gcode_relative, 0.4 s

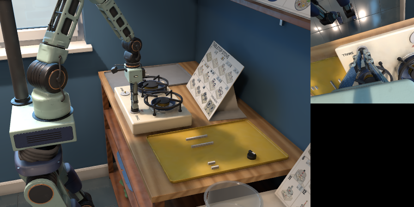R 386 185 940, 1 0 -100, 1 100 0, 9. Base. Camera 52 -1258 1667, 26 86 -44, 96 -29 -1

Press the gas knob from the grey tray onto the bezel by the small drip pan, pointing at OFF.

G91 G1 X0.0 Y0.0 Z0.0 A0.0 B0.0 C0.0 S22.1
